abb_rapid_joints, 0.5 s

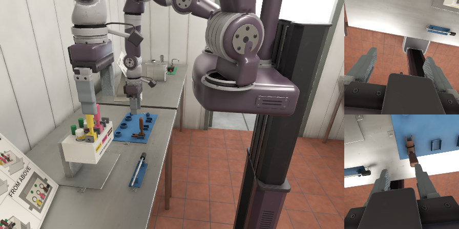R joints 1 62 3 111 4 4 -5, 410 -191 176, -1 1 -100, 0 -100 -1, 51. L joints 21 7 18 118 1 38 -22, 349 299 427, 0 -1 -100, 0 -100 1, 94. Torso joints 974. Base. Camera 136 756 624, 10 -89 -44, -99 -12 2
T_ROB_R: MoveAbsJ [0.6,61.8,3.0,111.5,4.3,4.3,-5.0], vmax, fine, tool0;
T_ROB_R: g_MoveTo 50.8;
T_ROB_L: MoveAbsJ [21.3,6.6,17.9,117.8,0.6,37.8,-21.8], vmax, fine, tool0;
T_ROB_L: g_MoveTo 94.0;
Set_torso [973.9];
Set_base [0.0,0.0,0.0];

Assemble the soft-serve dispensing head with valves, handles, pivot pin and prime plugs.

T_ROB_R: MoveAbsJ [6.0,66.4,4.7,110.0,-1.9,-0.7,-4.4], vmax, fine, tool0;
T_ROB_L: MoveAbsJ [21.2,6.6,18.1,117.8,0.5,37.7,-21.7], vmax, fine, tool0;
Set_base [-0.1,0.0,0.0];
